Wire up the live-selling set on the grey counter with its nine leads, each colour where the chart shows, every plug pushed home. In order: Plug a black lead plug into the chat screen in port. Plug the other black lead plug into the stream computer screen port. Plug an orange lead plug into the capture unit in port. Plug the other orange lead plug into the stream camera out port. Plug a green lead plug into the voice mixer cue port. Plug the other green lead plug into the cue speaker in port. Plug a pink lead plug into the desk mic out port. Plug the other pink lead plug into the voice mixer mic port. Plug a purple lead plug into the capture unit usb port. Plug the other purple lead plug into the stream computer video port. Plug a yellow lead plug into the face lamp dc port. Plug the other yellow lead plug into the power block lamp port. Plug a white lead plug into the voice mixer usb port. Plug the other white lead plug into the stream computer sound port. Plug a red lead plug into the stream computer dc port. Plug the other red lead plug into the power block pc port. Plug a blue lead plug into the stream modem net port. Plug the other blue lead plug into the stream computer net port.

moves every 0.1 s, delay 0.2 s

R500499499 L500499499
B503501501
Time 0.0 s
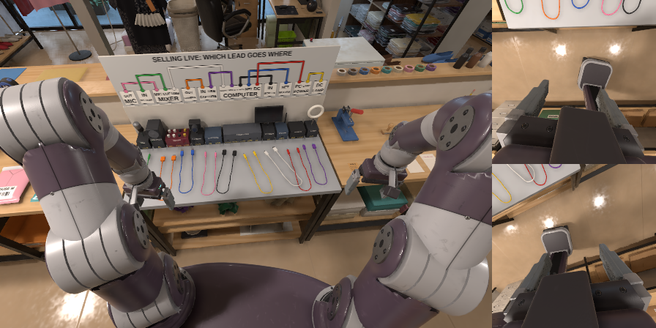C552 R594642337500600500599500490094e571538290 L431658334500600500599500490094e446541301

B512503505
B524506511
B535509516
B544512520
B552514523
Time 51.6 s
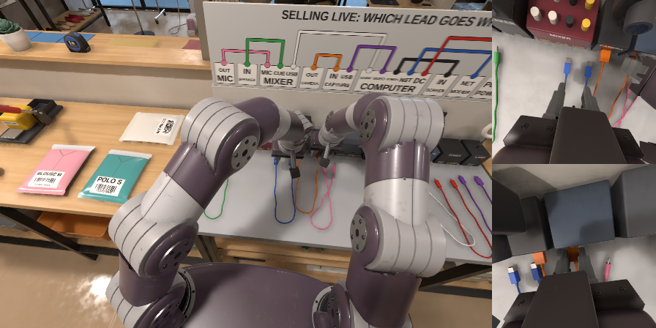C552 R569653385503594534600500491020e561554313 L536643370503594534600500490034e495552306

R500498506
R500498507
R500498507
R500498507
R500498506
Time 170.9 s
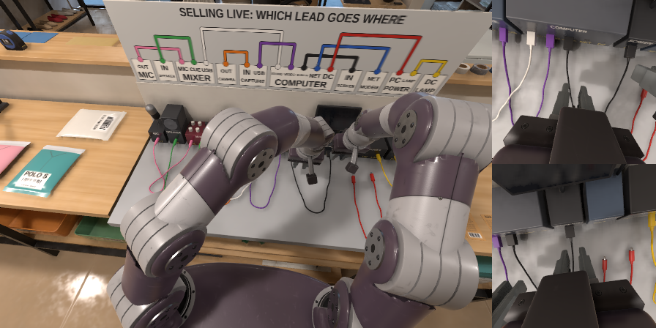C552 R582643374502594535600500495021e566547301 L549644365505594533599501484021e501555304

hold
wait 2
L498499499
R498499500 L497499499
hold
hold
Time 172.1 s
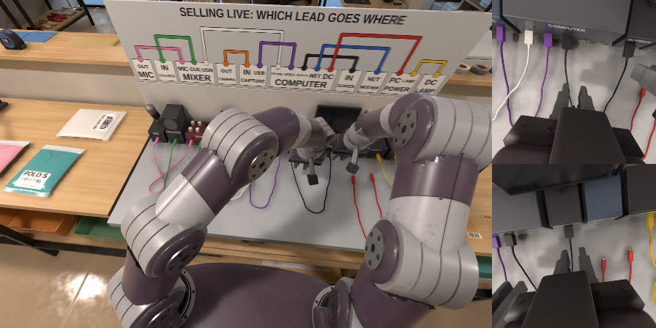C552 R583643374502594535600500494021e567547301 L549644365506594533599500484021e502556304

R505500498500500501500 B500448501
B500442501
B500440500
B500442500
B500447501
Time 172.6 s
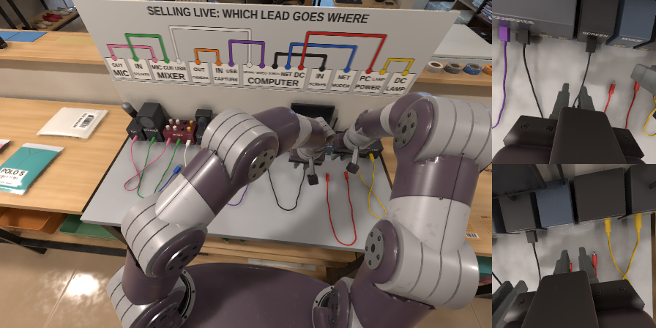C552 R582643374502594535600500494021e563547301 L549644365505594533599500484021e498556304

B500457501
B500469500
B500484500
hold
hold
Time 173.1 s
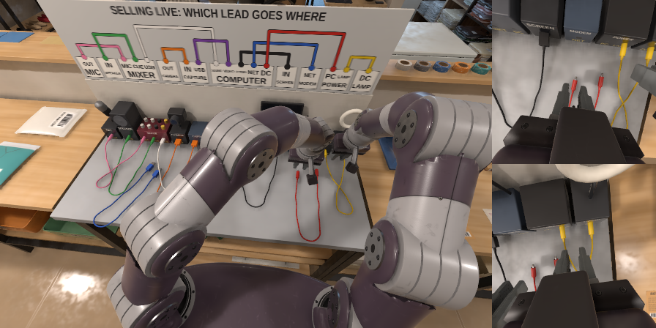C552 R581644374502594535600500494021e564547301 L548644365505594533599500484021e499555304

hold
hold
hold
hold
hold
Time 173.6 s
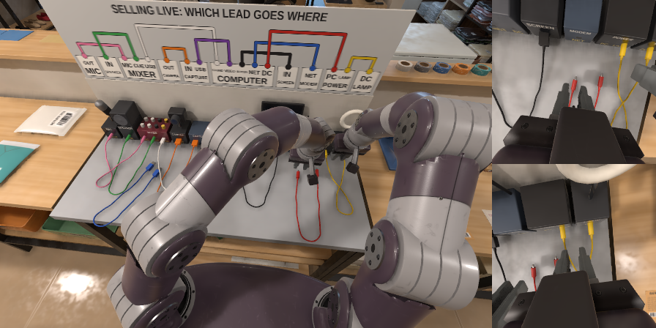C552 R582643374502594535600500494021e567547301 L549644365505594533599500484021e502556304

L498501499
L499509499500502500500
L500519499500504500500
L500526499501503500500
L500527499501502500500
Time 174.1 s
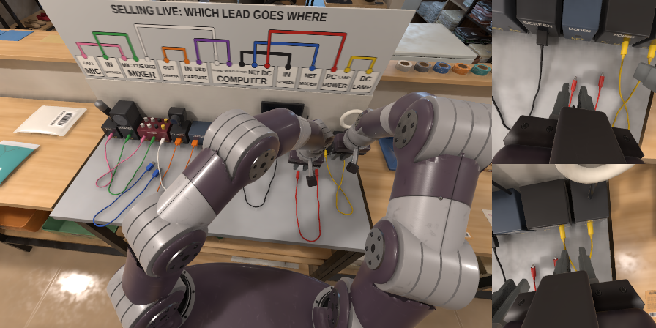C552 R582643374502594535600500494021e567547301 L549647365506594533598500482021e502556304

L499522498
L499514499
L499507499
L499501499
hold
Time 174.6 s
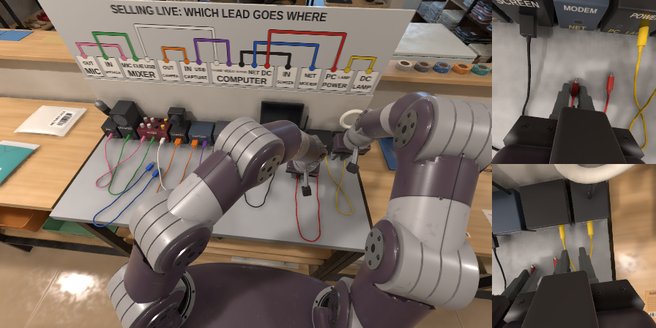C552 R582643374502594535600500494021e567547301 L549658364506594533598501479021e505562307

L499499499500500499479
hold
hold
hold
hold
hold
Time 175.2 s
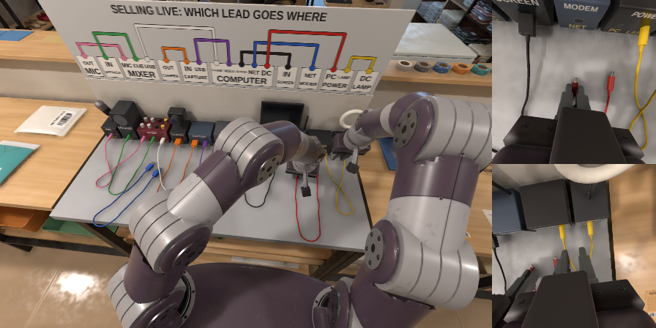C552 R582643374502594535600500494021e567547301 L549659364507594533598500479010e505562307

L499488499
R498499499 L498477499
R494500497 L495469496
R488501494 L490467493500499501500
R476504489 L480476485500497501500
R466506485 L471488479500496500500
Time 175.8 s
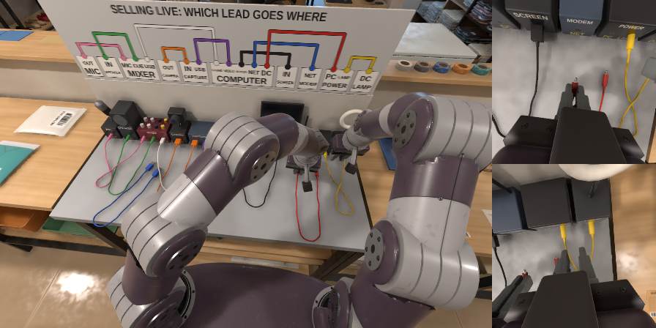C552 R581644373502594535600500494021e566547300 L548649364507594534598500479010e502558305

R468505486 L472494481500496500500
R476503490 L479497486
R487503494 L489499492
R495501497 L495499496499499500500
hold
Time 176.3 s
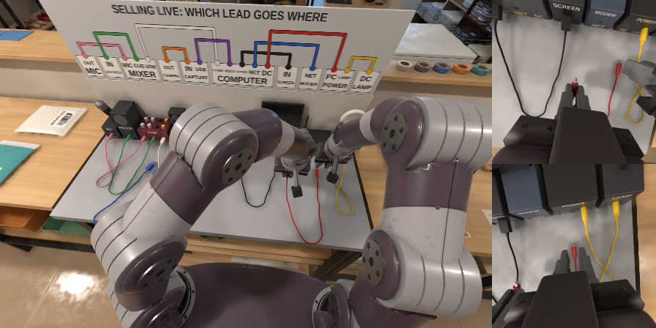C552 R568647367502594535600500494021e561545298 L537644356505594534599500484010e494548298

R499499499
hold
hold
R499504498500504500500
R499511497500507500500
R499519497499506500500
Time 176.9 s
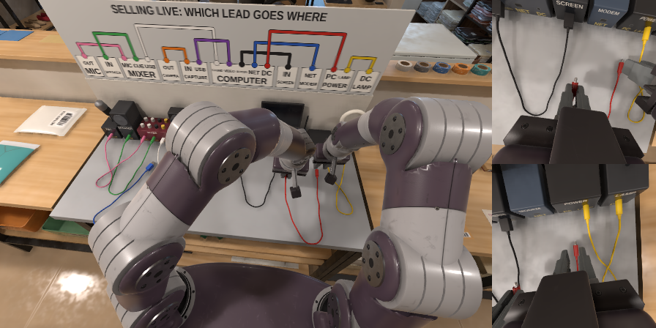C552 R567647367502594535600500494021e560544298 L536644355505594533599500485010e493548297

R499522498500504500500
R499520499500502500500
R500513499
R500506498
hold
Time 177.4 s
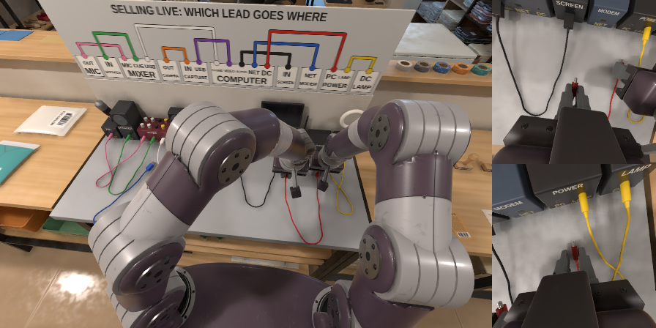C552 R567656366505594534599500486021e559549303 L536644355505594533599500485010e493548297

hold
R499499500500500500479
R499499500
hold
hold
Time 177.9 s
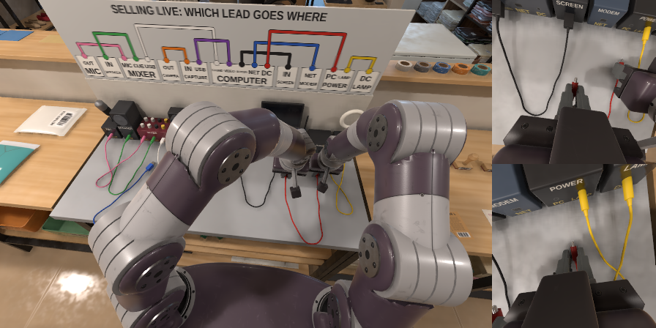C552 R567658366505594534599500486011e560550304 L536644355505594534599500485010e493548297

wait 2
R499488499
R499475498501499500500 L499498500501499500500
R499462494501498499500 L496490503502498500500
R499454491502498499500 L492481509503498500500
R499454488503498500500 L486475517504498500500
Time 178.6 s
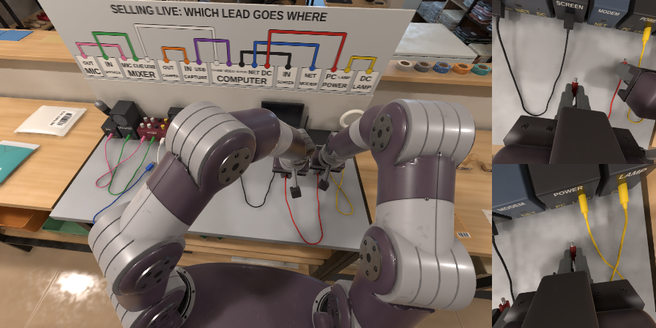C552 R567653366504594534599500486010e559547300 L536644355505594534599500486010e493548297

R500461489504498500500 L482475524504497500500
R499483502 L478490530
R499505516498499500500 L475509533500499500500
R499521526496499500500 L474524535498499500500
R499527529497500500500 L474529534497499500500
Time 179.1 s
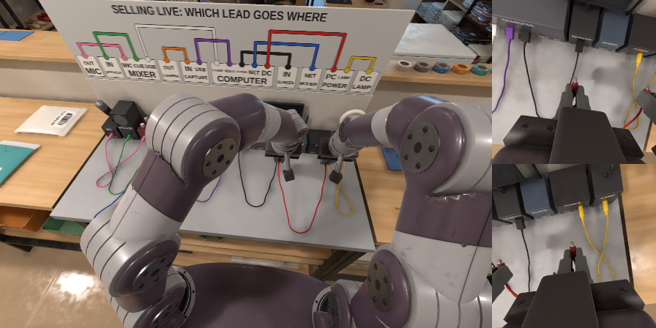C552 R567634363504592540599500490010e558538288 L529634366504592539599500489010e488545299

R499528527498500500500 L479529529498500500500
R499526524499500500500 L485527524499500500500
R500522518 L492522519
R500517513 L497517513
R500510507 L500510507
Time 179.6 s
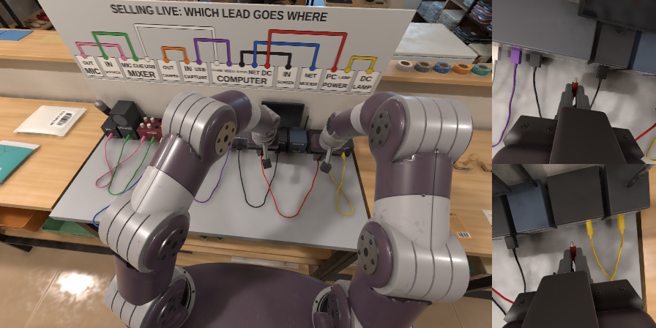C552 R567648377503594533600500490010e560549304 L517648382504594534600500490010e487554312

R500503503500500500500 L500504502
R500500500 L500501500
hold
hold
hold
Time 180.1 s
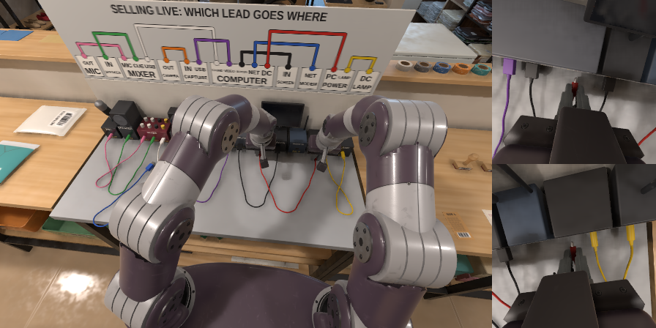C552 R567653381503594533600500490010e560553309 L516654386503594535600500490010e488558316

hold
hold
L500499499
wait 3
R500499504 L500499504
R501499510 L501499509
R501499512 L501499511
R501499510501500500500 L500499510500501500500
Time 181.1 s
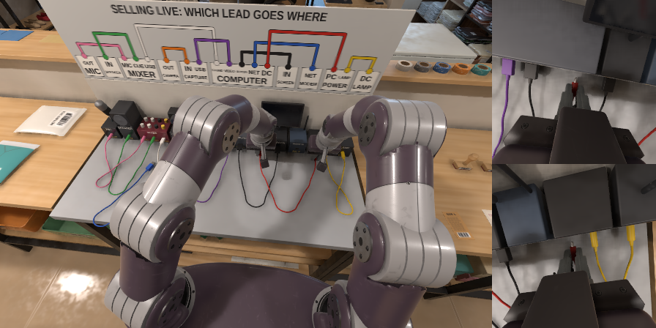C552 R567653381503594533600500490010e560554310 L517654386503594534600500490010e488559317

R500498506 L501499506
hold
hold
hold
R499498505 L501499505
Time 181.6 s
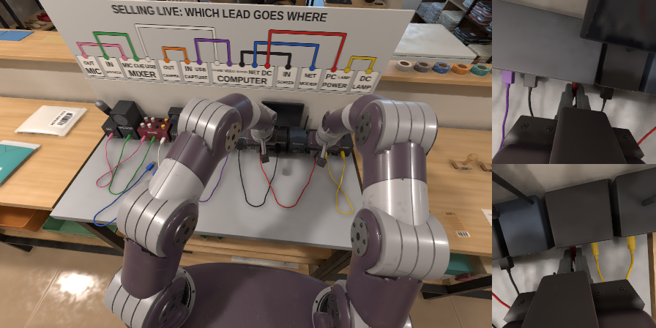C552 R568653386503595533599500490010e561556313 L517654391503594533599500490010e489561321

R500498507 L501499507
R500498509 L501499508
R500498510 L501499509
L501499507
L501499506
R499499503 L501499502
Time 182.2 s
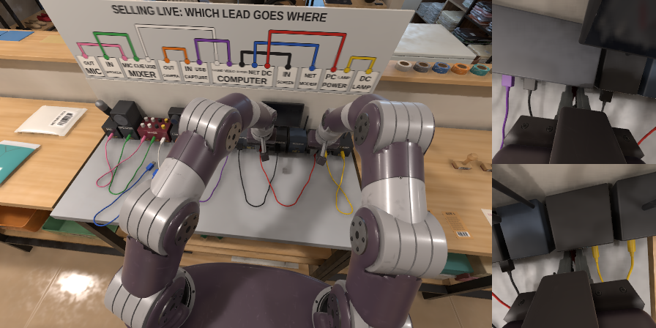C552 R568653387503595532599500490010e561557315 L517654393503594533599500490010e489562322

R499499499 L500499499
R499499498 L500499498
L500499498
hold
hold
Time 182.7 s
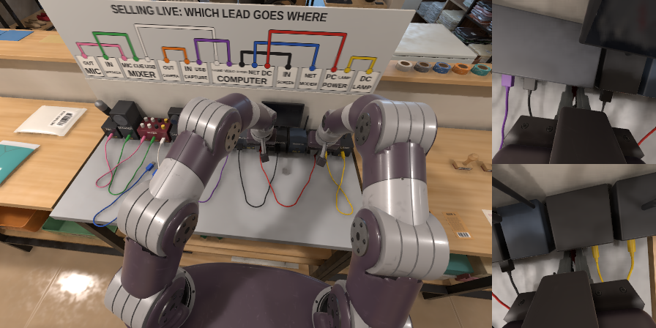C552 R568653386504594534599500490010e560556313 L517654392503594534599500490010e489561320

R499498499500500500515 L500499498500500500515
hold
hold
hold
hold
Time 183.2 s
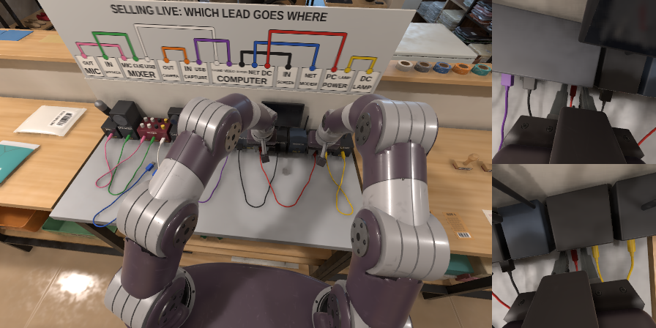C552 R568653386504594533599500490025e560556312 L517654391503594534599500490025e489561319

hold
R499488496 L499488497
R497477492 L498477493
R489472489 L493472491500502500500
R479476486500501500500 L487476491500504500500
R466486486499502500500 L478486494499506500500
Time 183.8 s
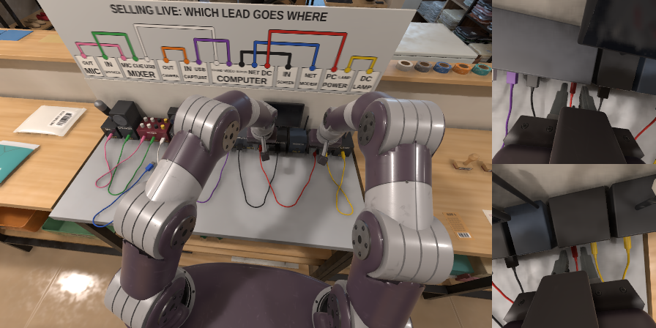C553 R567649384503594534599500490025e560553309 L517649390503594534599500490025e488558317

R456495485498503501500 L472496497499507500500
R450500484498503501500 L469500498499508500500
R449501484499503500500 L469500497500509500500
R449500483499503500500 L469499497500509500500
R449500482498503501500 L469500497499509501500
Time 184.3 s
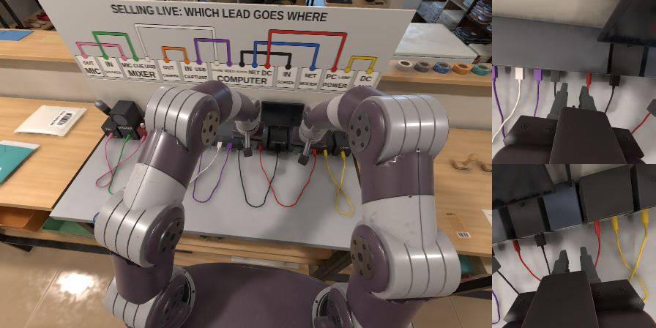C552 R549642377504595532599500486025e551547303 L506643387508594532598500478025e480552314

R449501483498502501500 L469500497499509501500
R449501483499502501500 L470500497500509501500
R448501483499503501500 L470500497500509501500
R449500483498503501500 L469500497499509501500
R450501484498503501500 L469500497499509501500
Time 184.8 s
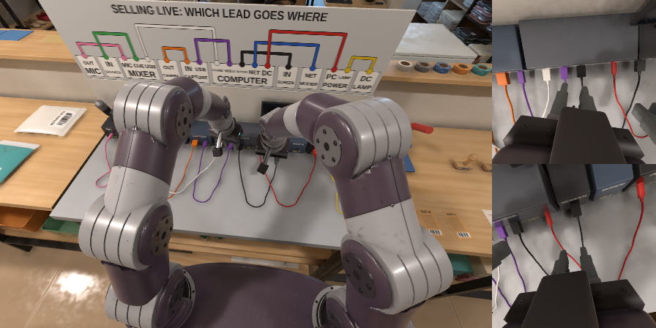C552 R522643368506595530598500481025e538547299 L489643386513594530592500462025e471549313

R451501484499503501500 L471500497500509501500
R460501486499502501500 L477500497500507501500
R472500490499501501500 L484500497500505501500
R486500495 L492499498
R496499498 L498499499500501500500
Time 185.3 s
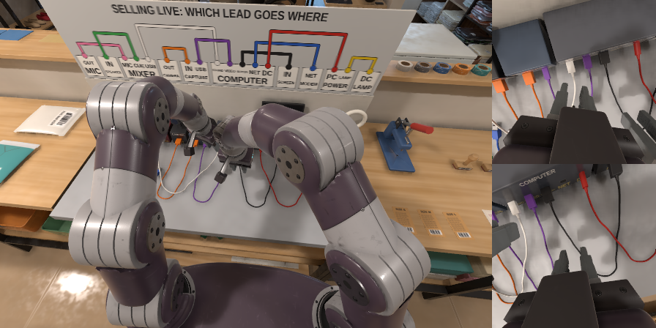C552 R497644360507596528597500475025e526550297 L474644385517595527585500448025e463548313

R500499499500500501500
hold
hold
hold
R502500499 L502499499
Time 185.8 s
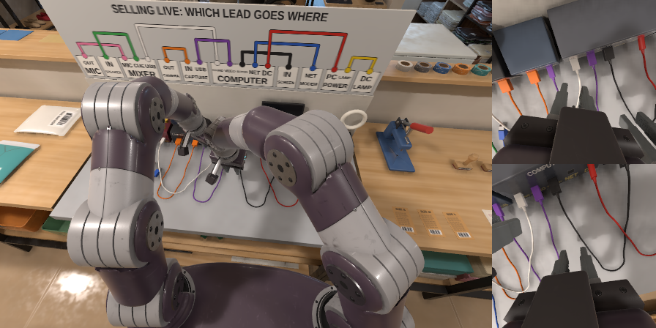C552 R493644359507596527597500475025e524551297 L472644385517595527584500445025e462549313

R503500499
hold
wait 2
B500503500
B500511500
B500523500
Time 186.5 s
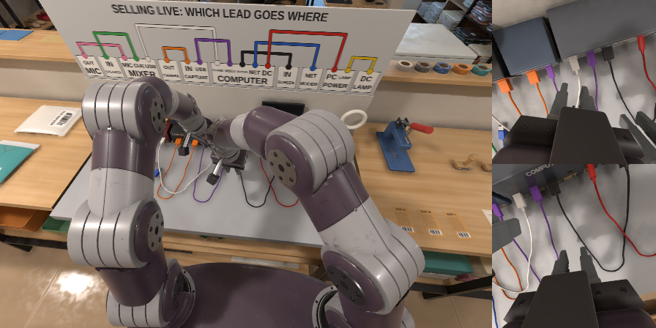C552 R493644359507596527597500475025e524551297 L472644385517595527584500445025e462549313

R497499499 B500535500
B500545500
B500554500
B500561500
B500565500
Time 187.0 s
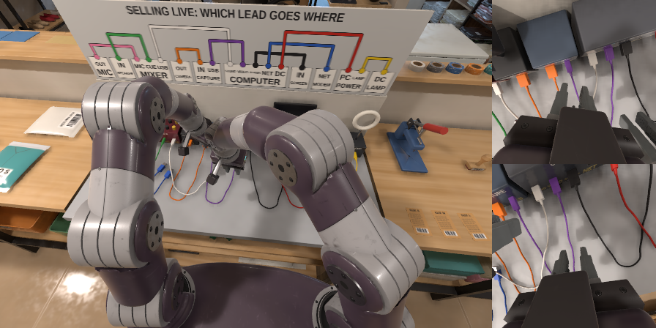C552 R493644359506596527597501475025e523551297 L472644385517595527584500445025e461549313

B500566500
B500565500
B500562500
B500556500
B500547500
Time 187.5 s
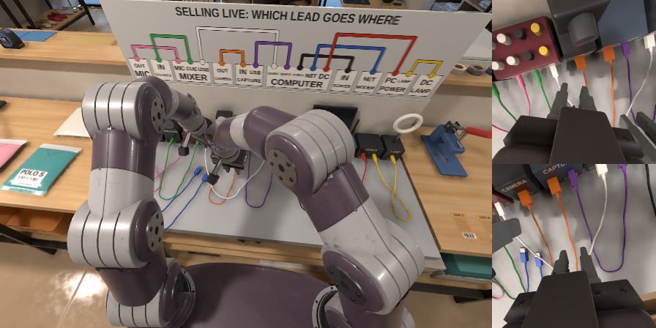C552 R494644359507596527597500475025e525551297 L472644385518595527584500445025e462549313

B500538500
B500527500
B500515500
hold
hold
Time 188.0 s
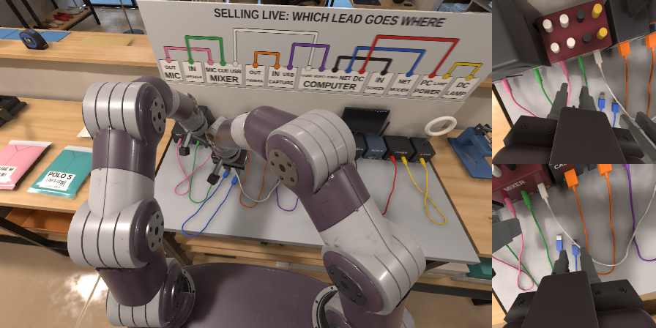C552 R494644359507596527597500475025e526550297 L473644385518595527584500445025e463549313

hold
hold
hold
R511499497500501500500 L503500491498499501493
R524499496 L508501480496497503500
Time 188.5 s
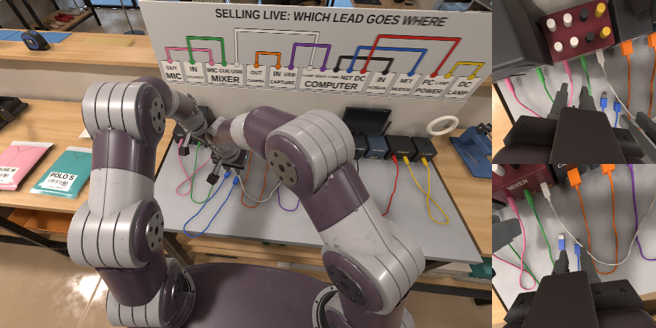C552 R493644359506596527597501475025e524551297 L472644385517595527584500445025e461549313

R536499494500502500500 L514502469494496504500
R542499492500503500500 L519504461493495505500
R543499492500503500500 L522505457491494505500
R543499493500503500500 L524505455490494505500
R542499494500503499500 L524505456490494505500
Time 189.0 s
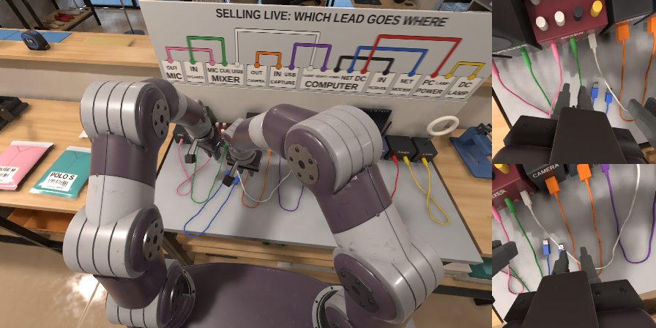C552 R507644357507596527596501472025e531546295 L477645373511597520587500450018e465545308

R539499493499503499500 L523504458491494505500
R530499494 L519503467493496503500
R519499496500502500500 L514502477495497502500
R510500498 L507501487496499501500
R505499499 L503500494
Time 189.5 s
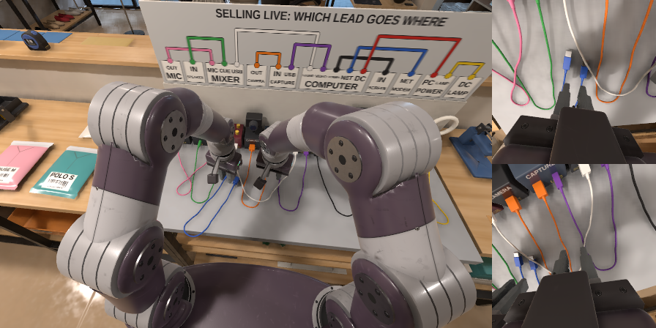C552 R527644354508596526595501468025e541542291 L489648352501600506592502460018e472543301

L501499498499500499500
R500499499
hold
hold
hold
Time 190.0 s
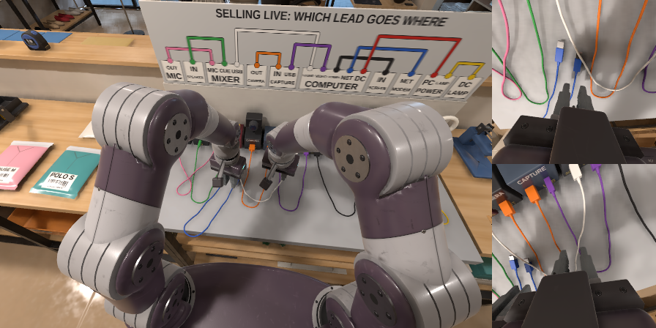C552 R530644354508596526594501467025e542542291 L491648349500600502592501461018e474543301

L500500499
hold
R499499499
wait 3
L501507499500499500500
L502515499
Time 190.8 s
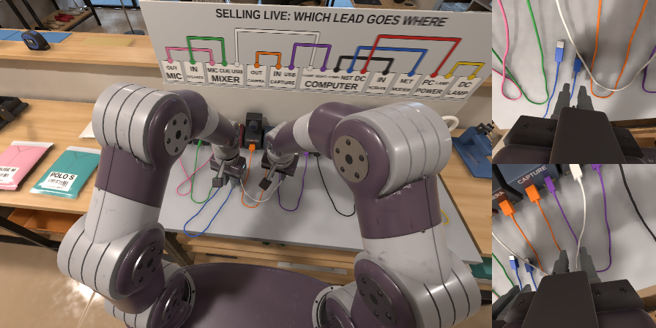C552 R530644354509596526594501467025e542542291 L491649349500600502592500461018e474543301

L501520499500499501500
L500520499
L500517499
L500511499
L500505499
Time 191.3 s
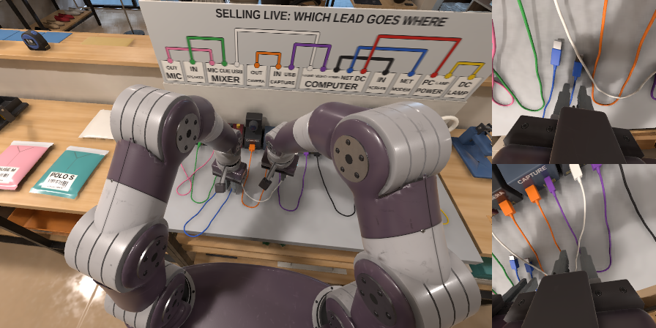C552 R530644354509596526594501467025e542542291 L491657349499600502592501462018e476546305

hold
hold
L500500499501500500482
hold
L500500499500500500500
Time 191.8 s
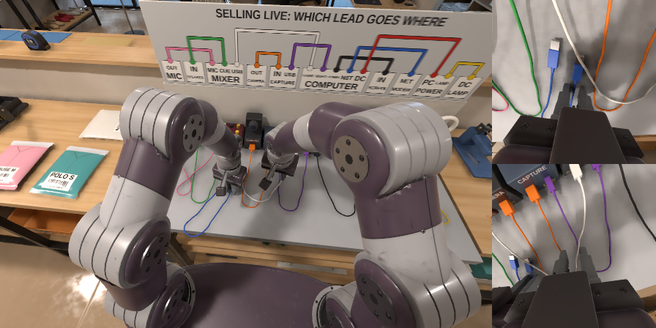C552 R530644354509596526594501467025e542542291 L491660349500600502592501462018e476548307

hold
hold
hold
L498496495500500500500
L496494491499500500500
L494494486
